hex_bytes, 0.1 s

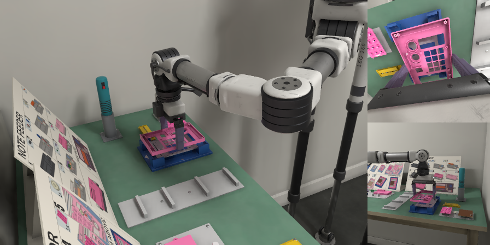R -58 515 855, 0 100 0, 41 0 -91, 107. Base. Camera 581, -2 48 88, 100 5 0

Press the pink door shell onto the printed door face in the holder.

81A7E18328008008001C7800800800
